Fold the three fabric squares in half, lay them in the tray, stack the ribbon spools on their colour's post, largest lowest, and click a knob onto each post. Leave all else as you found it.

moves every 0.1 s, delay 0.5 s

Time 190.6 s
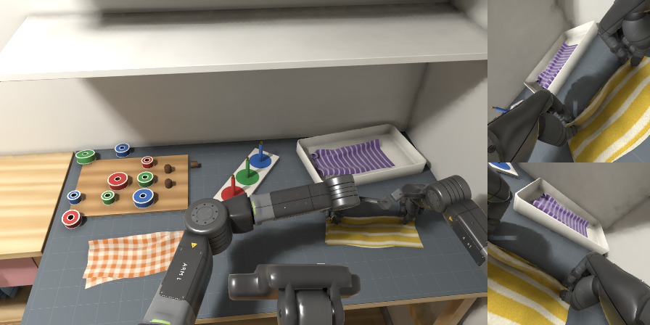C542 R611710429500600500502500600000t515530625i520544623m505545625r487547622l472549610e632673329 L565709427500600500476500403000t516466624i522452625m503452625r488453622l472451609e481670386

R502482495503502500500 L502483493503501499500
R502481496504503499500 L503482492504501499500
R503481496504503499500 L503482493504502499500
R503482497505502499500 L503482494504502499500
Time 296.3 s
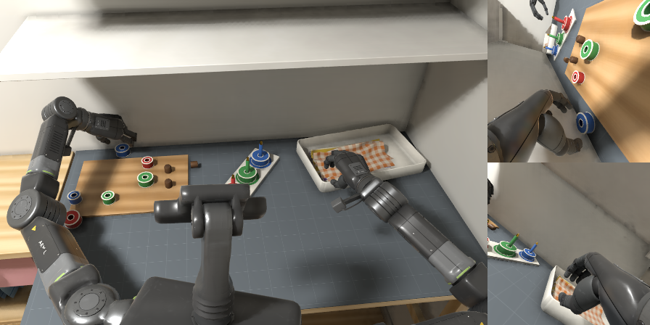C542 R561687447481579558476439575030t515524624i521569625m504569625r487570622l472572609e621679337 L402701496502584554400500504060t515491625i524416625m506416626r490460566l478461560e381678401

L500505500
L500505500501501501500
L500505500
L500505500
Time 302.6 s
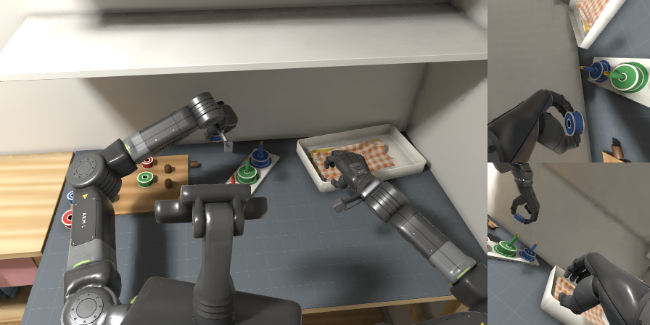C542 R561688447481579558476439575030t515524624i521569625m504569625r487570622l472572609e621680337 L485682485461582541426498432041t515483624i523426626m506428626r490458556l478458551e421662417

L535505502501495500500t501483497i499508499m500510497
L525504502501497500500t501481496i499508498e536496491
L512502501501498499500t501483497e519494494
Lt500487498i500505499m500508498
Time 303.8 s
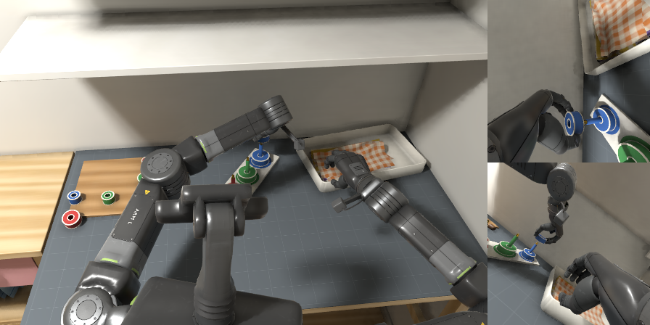C542 R561687447481579558476439575030t515524624i521569625m504569625r487570622l472572609e621679337 L515685487454583533441499419041t515483624i524426625m506428626r490457556l478458551e456658413

L495500505
L495500504
L495500504
L495500504
L496501505
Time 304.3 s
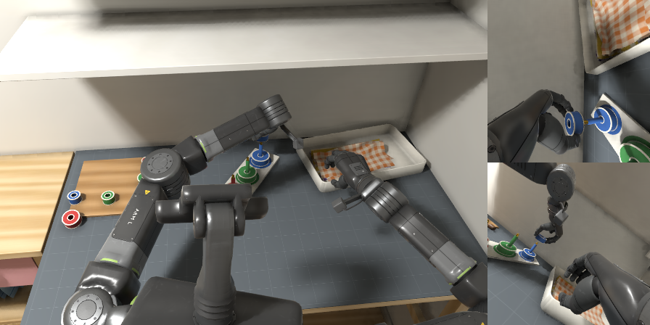C542 R561687447481579558476439575030t515524624i521569625m504569625r487570622l472572609e621679337 L514685489454583533441499419041t515483624i524426625m506428626r490457556l478458551e456658413

L496501504
L496502503
L497503501
L498505501
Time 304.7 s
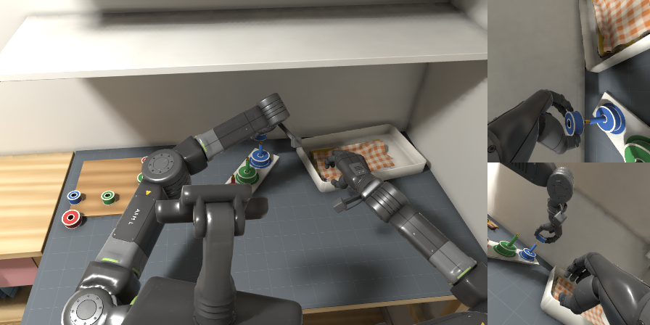C542 R561687447481579558476439575030t515524624i521569625m504569625r487570622l472572609e621679337 L513685491453582533441498419041t515483624i524426625m506428626r490457556l478458551e456659413

L498505500
L498505500
L498505499t501486498i499506499m500509497
L499506499
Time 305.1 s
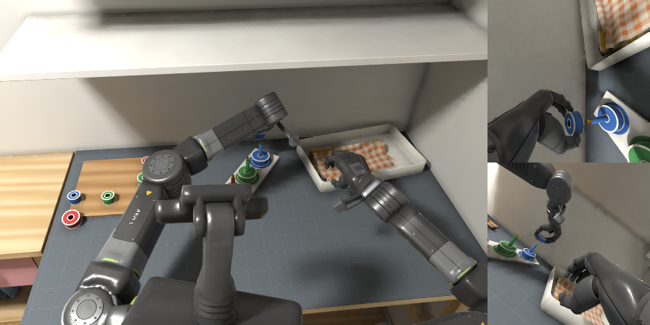C542 R561687447481579558476439575030t515524624i521569625m504569625r487570622l472572609e621679337 L512686493453582533441498419041t515483624i524426625m506428626r490457556l478458551e456660414

L499506498
L499506498
L498505498
L499498499t502485498
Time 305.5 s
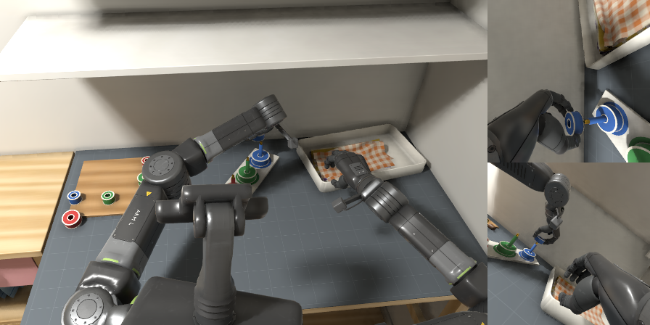C542 R561687447481579558476439575030t515524624i521569625m504569625r487570622l472572609e621679337 L512688493453582533441498419041t515483624i524426625m506428626r490457556l478458551e456661414

Lt503484497i499507499m500510496
Lm500510497
Lt501483497
hold
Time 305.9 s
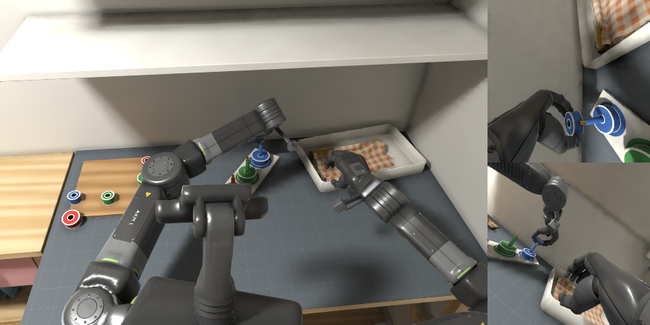C542 R561687447481579558476439575030t515524624i521569625m504569625r487570622l472572609e621679337 L512691493453582533441499419041t515483624i523426625m507428626r490457556l478458551e455662414

hold
L499497498t500485498i500506499m499508498
L499494499t500486498i500505499
L498490499
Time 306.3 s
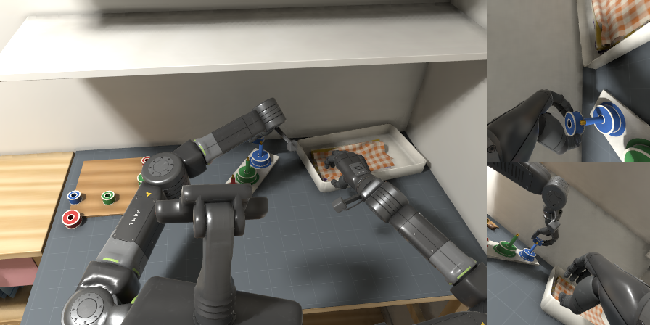C542 R561687447481579558476439575030t515524624i521569625m504569625r487570622l472572609e621679337 L512690493453582533441498419041t516483624i523426625m507429625r490457556l478458551e455662414

L498487499
L499487497499500499500
L501489495498500499500
L502492492497500498500
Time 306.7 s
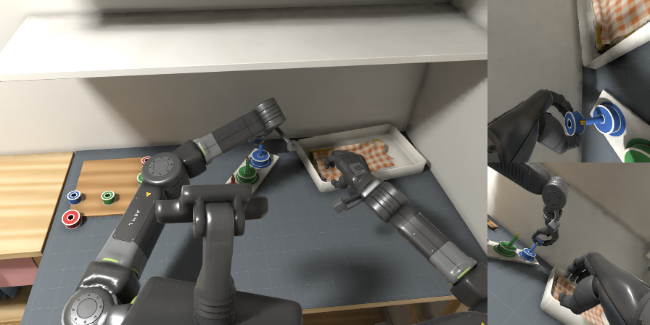C542 R561687447481579558476439575030t515524624i521569625m504569625r487570622l472572609e621679337 L512690493453582533441498419041t516483625i523426625m506428625r490457556l478458551e455662414

L503495489e500494498
L504497487e498494499
L503499487499500499500e498496500
L502500490e500498500
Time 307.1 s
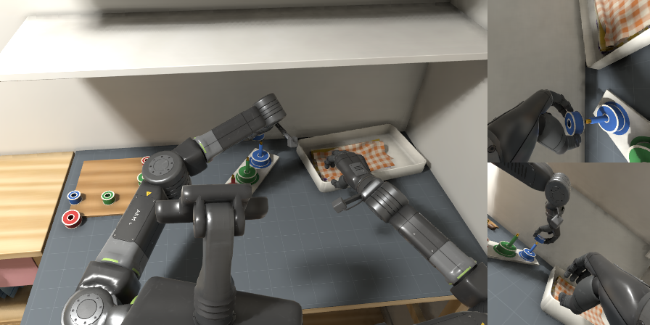C542 R561687447481579558476439575030t515524624i521569625m504569625r487570622l472572609e621679337 L512686493454583532441498419041t516483625i523426625m506428625r490457556l478458551e457659413

L501500493
hold
L500500497
hold
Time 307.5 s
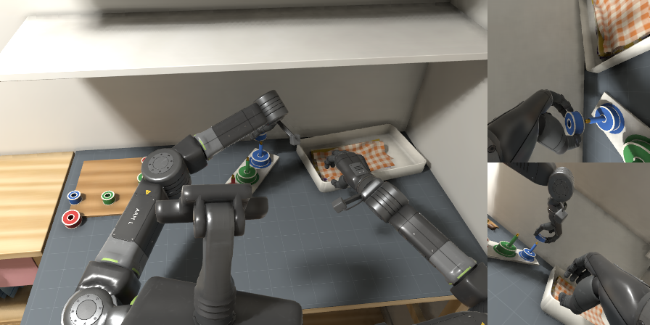C542 R561687447481579558476439575030t515524624i521569625m504569625r487570622l472572609e621679337 L514685489455584530441497420041t516483625i523426625m506428625r490457556l478458551e455657413

hold
hold
L499499499501500501500t499486498
L500502499502501503500
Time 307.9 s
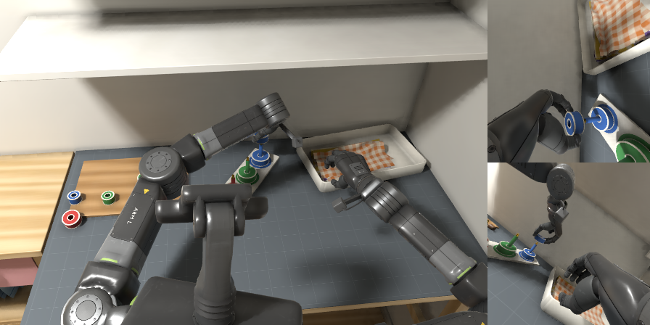C542 R561687447481579558476439575030t515524624i521569625m504569625r487570622l472572609e621679337 L514685487455584530441497420041t516483625i523426625m506428625r490457556l478458551e455657413

L500504499503501503500
L500505499502500502500
L498505499
L498505498
L498506499
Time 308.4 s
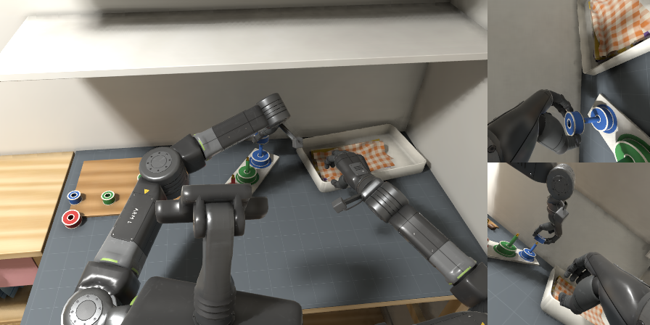C542 R561687447481579558476439575030t515524624i521569625m504569625r487570622l472572609e621679337 L515685487455584530441497420041t515483624i523426625m506428625r490457556l478458551e455657413

L499505499
L499506499
L499505499
L498505499
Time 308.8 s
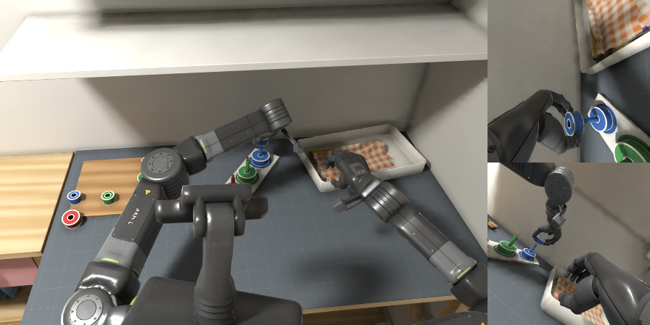C542 R561687447481579558476439575030t515524624i521569625m504569625r487570622l472572609e621679337 L515688487453582532441497420041t515483624i523426625m506428625r490457556l478458551e455658414

L498505499
L499505499
L499505499
L499505499
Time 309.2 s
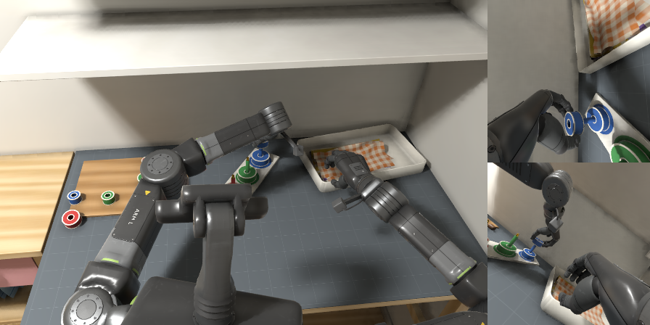C542 R561687447481579558476439575030t515524624i521569625m504569625r487570622l472572609e621679337 L515690487453582532441497420041t515483624i523426625m506428625r490457556l478458551e455660414

L499506499
L498506499
L498506499
L498505499
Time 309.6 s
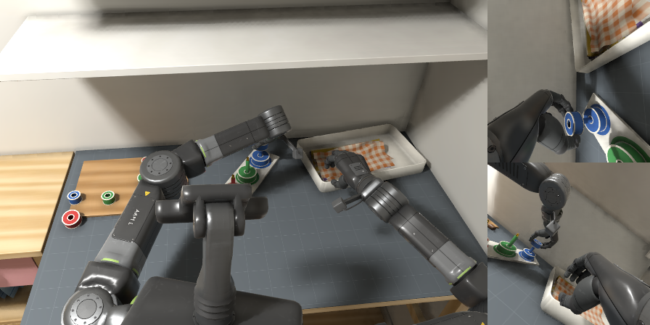C542 R561687447481579558476439575030t515524624i521569625m504569625r487570622l472572609e621679337 L515693487453582532441497420041t515483624i523426625m506428625r490457556l478458551e454661414

L499505499
L499505499t502486498
L499505499
L499505499
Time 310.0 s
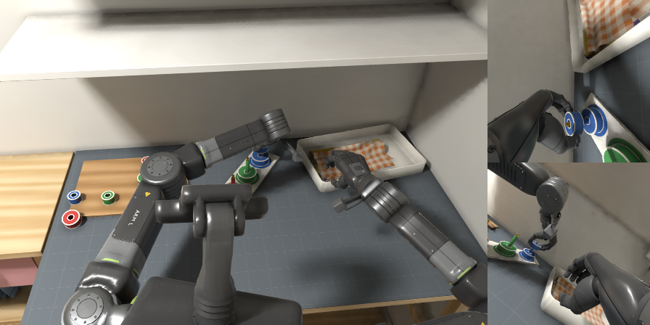C542 R561687447481579558476439575030t515524624i521569625m504569625r487570622l472572609e621679337 L515695487453582532441497420041t515483624i523426625m506428625r490457556l478458551e454662415

L499504499
L499503499
L499501499
L499500499
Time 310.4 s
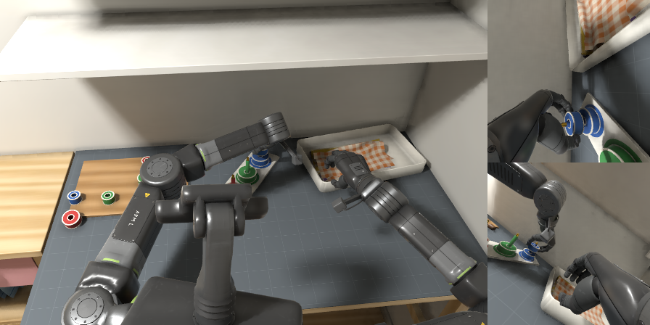C542 R561687447481579558476439575030t515524624i521569625m504569625r487570622l472572609e621679337 L515698487453582532441497420041t515483625i523426625m506428625r490457556l478458551e453664415

hold
hold
Lt500490499i499504500m500506499
Lt500497500i500501500m500502500
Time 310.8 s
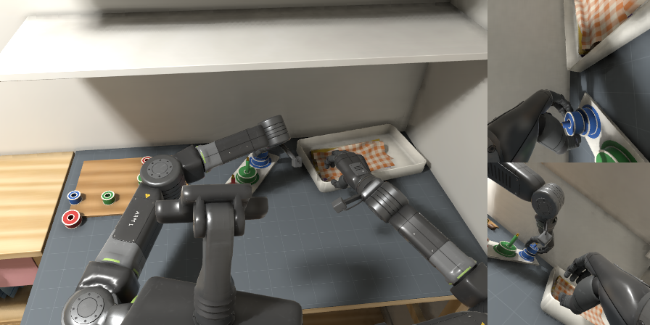C542 R561687447481579558476439575030t515524624i521569625m504569625r487570622l472572609e621679337 L515700487453582532441497420041t516483625i523426625m506429625r490457556l478458551e453665415

Lt500501500i500499500m500499500
Lt500501500
Lt500502500i500498500m500498500
Lt500502500i500497500m500498500
Lt500505500i500494500m500492500r500501502l500501501
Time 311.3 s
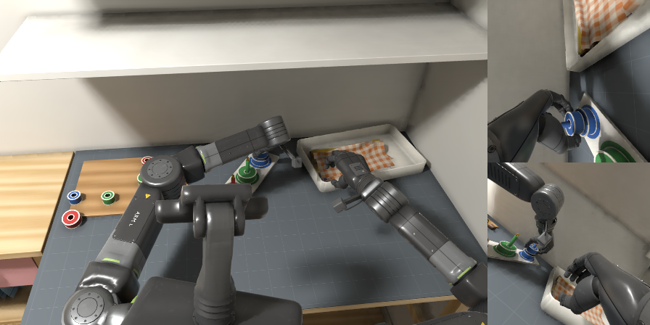C542 R561687447481579558476439575030t515524624i521569625m504569625r487570622l472572609e621679337 L515700487453582532441497420042t516484625i523426625m506428626r490457556l478458551e453665415

Lt500505500i500493500m500490500r500503503l500502504
Lt500503500r500502506l501503504
Lr500501505l501501505
Lt499500500r500501504
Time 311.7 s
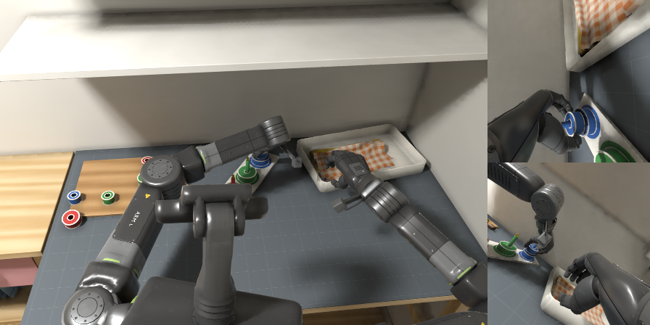C542 R561687447481579558476439575030t515524624i521569625m504569625r487570622l472572609e621679337 L515700487453582532441497420046t516486625i523424625m506426626r490457556l478458551e453665415

Lr500500502l500499503
L498498499r500500502l500500502
L498494499r500500502
L499488499r500500502
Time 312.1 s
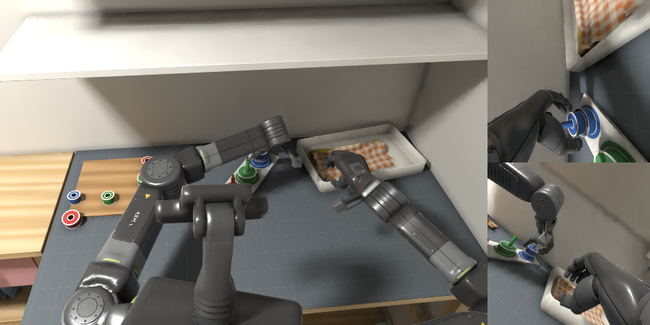C542 R561687447481579558476439575030t515524624i521569625m504569625r487570622l472572609e621679337 L515700487453582532441497420059t516491625i523417625m506416626r490460562l478461556e453665415

L499480499l501500501
L499475499
L498472499
L498473499e507485495
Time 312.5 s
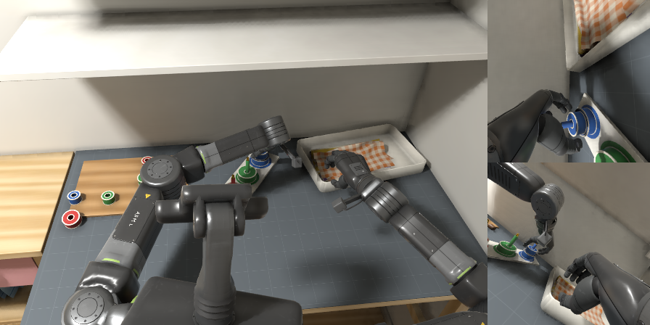C542 R561687447481579558476439575030t515524624i521569625m504569625r487570622l472572609e621679337 L515699487453582532441497420059t515491625i523417625m506416626r490460565l478461559e453665415

L499479499
L499485499
L499493498
L499496499
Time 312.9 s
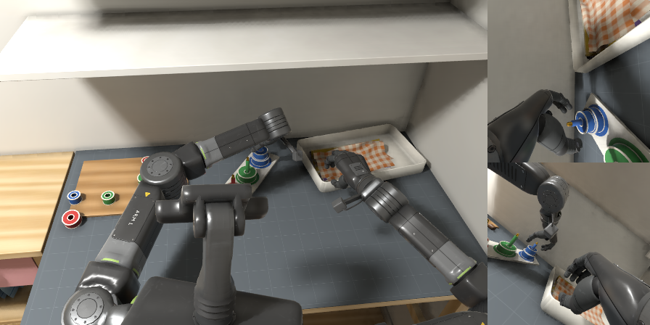C542 R561687447481579558476439575030t515524624i521569625m504569625r487570622l472572609e621679337 L515691487453582532441497420059t515491625i523417625m506416626r490460566l479461560e454661414

hold
hold
L497498499
L489496497499498498500
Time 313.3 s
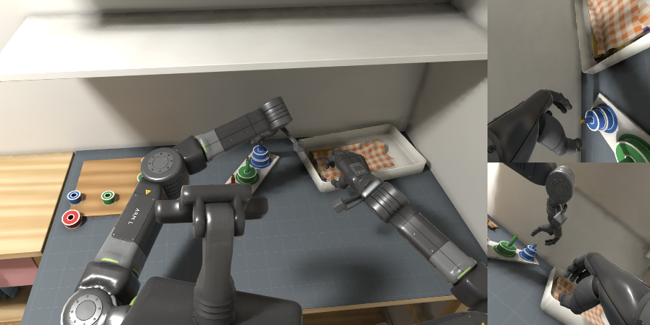C542 R561688447481579558476439575030t515524624i521569625m504569625r487570622l472572609e621679337 L515685487453582532441497420059t515491625i523417625m506416626r490460566l479461560e456657413

L479494495498496496500
L466491492497493493500
L457491490496491491500
L451491489496489489500e450499506
L450494488496489489500e449501503
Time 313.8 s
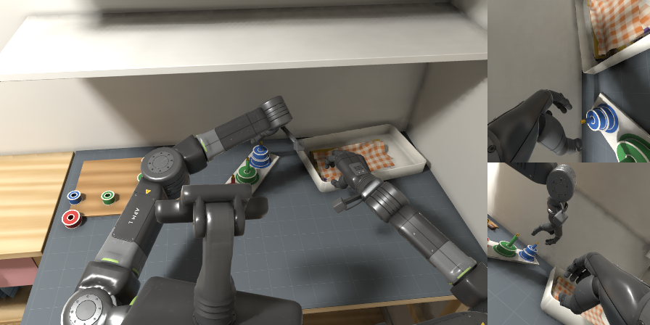C542 R561688447481579558476439575030t515524624i521569625m504569625r487570622l472572609e621679337 L514685487453582531441497419059t515491625i523417625m506416626r490460566l479461560e455657413

L450496487496489489500e451503501
L450498485495490489500e450506498
L450500484495490490500e451508495
L450502484495490490500e451510492
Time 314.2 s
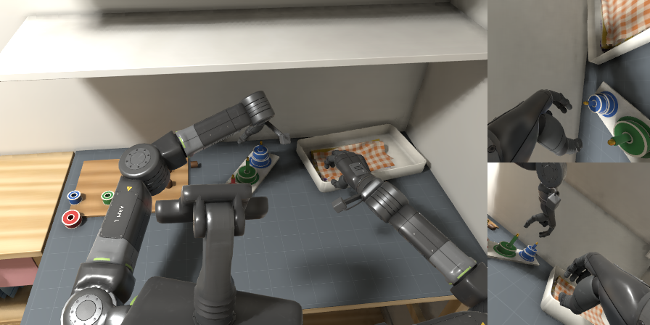C542 R561687447481579558476439575030t515524624i521569625m504569625r487570622l472572609e621679337 L500682484459588523450500414059t515491625i523417625m506416626r490460566l479461560e438656416

L451502483496490490500e452511489
L451503482496490489500e453512487
L451505482496490490500e454512484
L451506483496491490500
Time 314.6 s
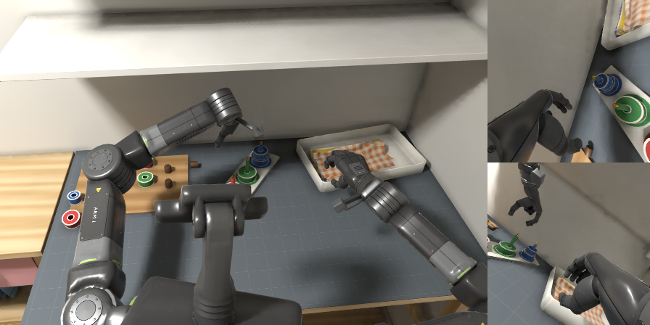C542 R561688447481579558476439575030t515524624i521569625m504569625r487570622l472572609e621680337 L482682478470594514462501408059t515491625i523417625m506416626r490460566l479461560e418658416

L451506484497492491500
L452507485498492492500
L452510487498492493500
L453514488498493494500
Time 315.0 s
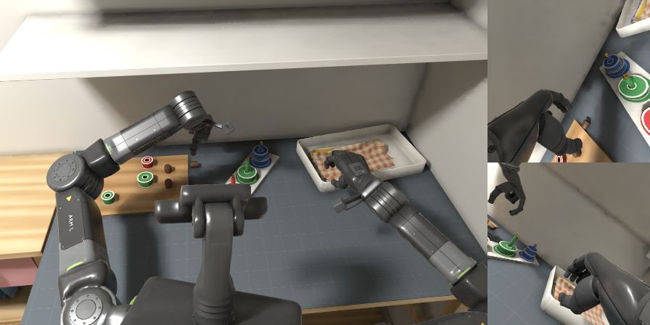C542 R561688447481579558476439575030t515524624i521569625m504569625r487570622l472572609e621679337 L464684472482598506474501403059t515491625i523417625m506416626r490460566l479461560e400662411

L455519489499495494500
L458522491499496495500
L467520493499497497500
L477514495500497498500e485503483
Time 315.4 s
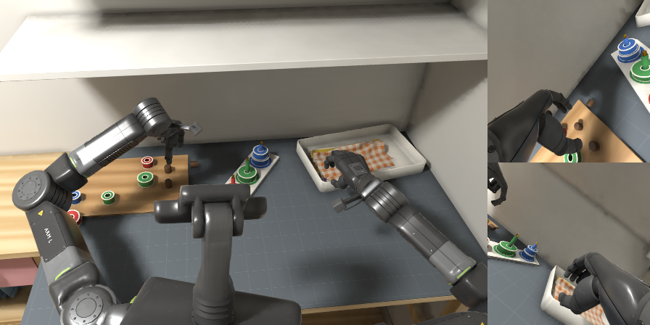C542 R561687447481579558476439575030t515524624i521569625m504569625r487570622l472572609e621679337 L446687466493600502485501401059t515491625i523417625m506416626r490460566l479461560e383668402

L489507497
hold
L500499499
hold
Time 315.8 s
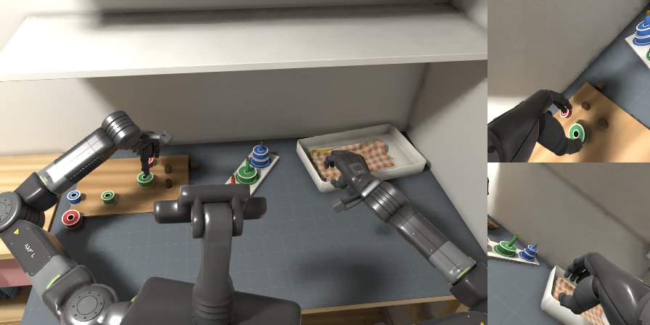C542 R561687447481579558476439575030t515524624i521569625m504569625r487570622l472572609e621679337 L431695463499600500491500400059t515491625i523417625m506416626r490460566l479461560e371673391

hold
hold
hold
L501499499
hold
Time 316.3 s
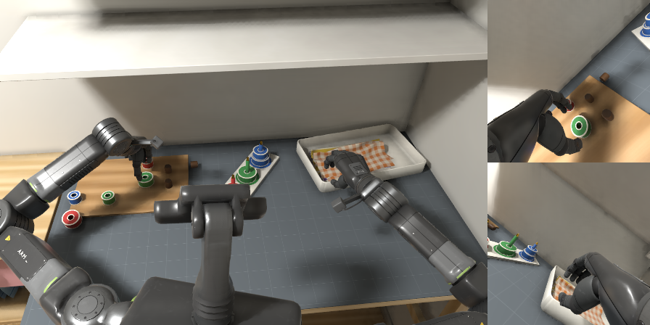C542 R561687447481579558476439575030t515524624i521569625m504569625r487570622l472572609e621679337 L428697462500600500493500400059t515491625i523417625m506416626r490460566l479461560e369673388

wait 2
L500502499
L500506499
L500512499
L500516499
L500519499499500500500
L500519499
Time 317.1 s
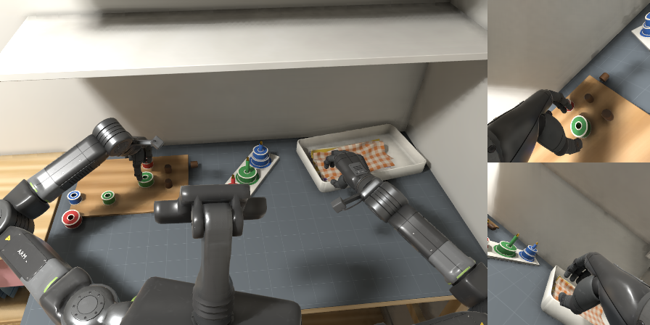C542 R561687447481579558476439575030t515524624i521569625m504569625r487570622l472572609e621679337 L428697462500600500493500400059t515491625i523417625m506416626r490460566l479461560e369673388

L501515499
L501510499
hold
L500501499
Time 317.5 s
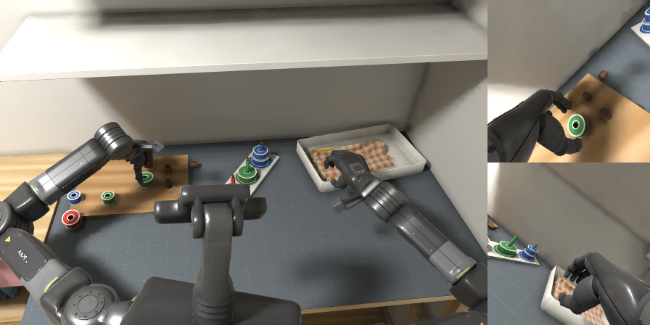C542 R561687447481579558476439575030t515524624i521569625m504569625r487570622l472572609e621679337 L428702462500600500492500400059t515491625i523417625m506416626r490460566l479461560e368675387

hold
hold
Lt500496500i500505500m500505500
hold
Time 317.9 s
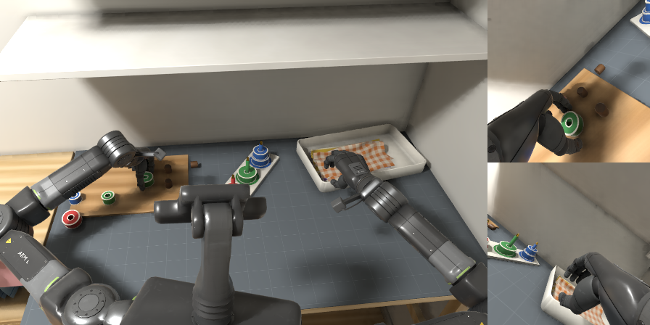C542 R561687447481579558476439575030t515524624i521569625m504569625r487570622l472572609e621679337 L428708462500600499492499400059t515491625i523417625m506416626r490460566l479461560e368677387

Li500505500m500506500
Lt500496500i500505500m500506500
Lt500496500i500505500m500506500
Lt500496500i500505500m500506500
Lt500496500i500505500m500506500
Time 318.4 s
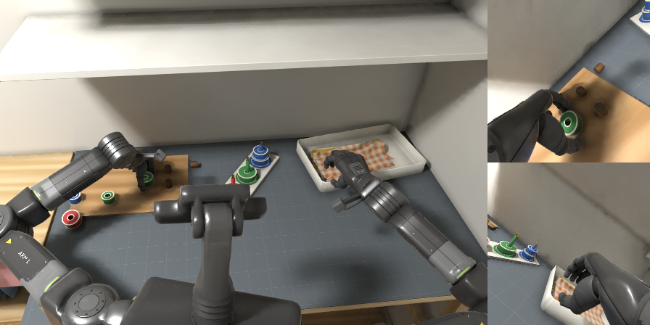C542 R561687447481579558476439575030t515524624i521569625m504569625r487570622l472572609e621679337 L428708462500600499492499400053t515488625i523421625m506420626r490460566l479461560e368677387

Lt500500499i500505500m500501499
Lt500494499i500501500m500503499
Lt501487498i500503499m500505498r500500498l500500498
Lt502480497i499506498m500508497r500500497
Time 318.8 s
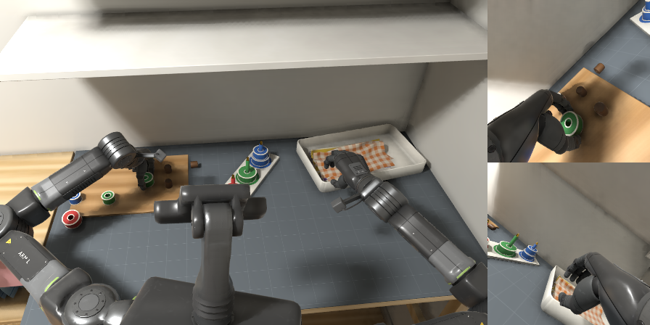C542 R561687447481579558476439575030t515524624i521569625m504569625r487570622l472572609e621679337 L428708462500600499492499400043t515485625i523426625m506426626r490460566l479461560e368677387

Li499508498m500509497r500500497l501500497
Lt501482497i499509498m500510497r500500497
Lr500500497l501499498
Lr500500497l500500498
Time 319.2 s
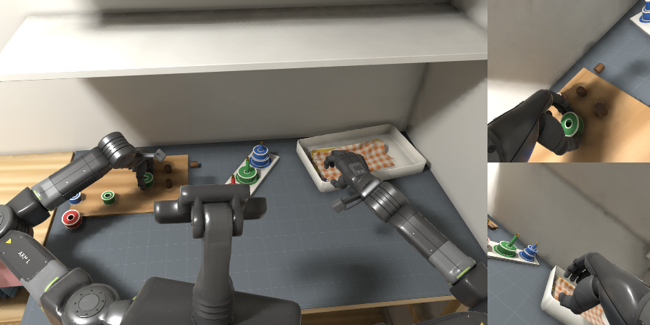C542 R561687447481579558476439575030t515524624i521569625m504569625r487570622l472572609e621679337 L428708462500600500492500400041t515484624i524428626m506428626r490460566l479461559e368677387

Lr500500497l500500498
hold
Lr500499497l500499498
hold
L500497499
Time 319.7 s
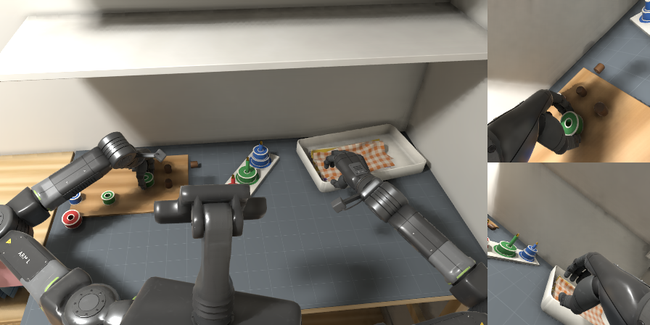C542 R561687447481579558476439575030t515524624i521569625m504569625r487570622l472572609e621679337 L428708462500600500492500400040t515483624i524428625m506428625r490460561l479460555e368677387

L500490499r500499499l500499498
L500480499
L503468499
L508461500r499499499
L521461501
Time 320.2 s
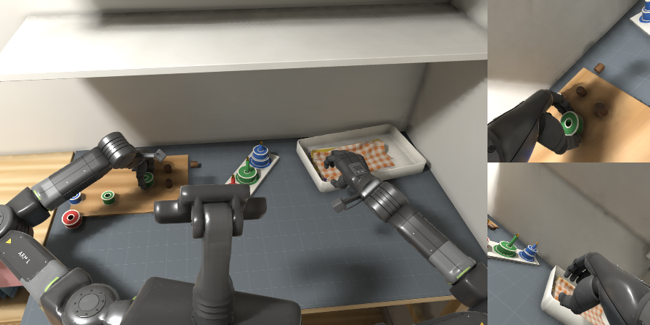C542 R561687447481579558476439575030t515524624i521569625m504569625r487570622l472572609e621679337 L428708462500600499492499400040t515483624i524428625m506428625r490459557l478459553e368677387

L533468502e523485524
L542477502
L545482503501500500500
L546487503
